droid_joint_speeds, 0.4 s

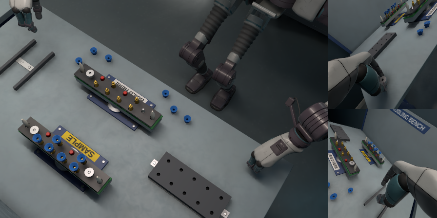R joints 115 63 -48 100 87 -85 4, 759 -357 209, 0 0 -100, 86 51 0, 19, tips 21 31 153, 23 85 155, 8 55 93. L joints 137 93 -97 119 86 -57 6, 625 478 24, 0 2 -100, -94 34 0, 8, tips 22 -39 153, 24 -79 155, 9 -54 86. Torso joints 269. Base. Camera 1088 428 1058, -36 -27 -89, -63 78 2

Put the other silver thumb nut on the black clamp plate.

[0.00, 0.00, 0.00, 0.00, 0.00, 0.00, 0.00, 0.84, 0.000, 0.000, 0.000, 0.000, 0.000, 0.000, 0.000, 0.000, 0.000, 0.01, -0.26, 0.17, 0.21, -0.42, -0.30, 1.02, 1.00, 0.000, 0.000, 0.000, 0.000, 0.000, 0.000, 0.000, 0.000, -0.011, 0.000, 0.000, 0.000, 0.000]
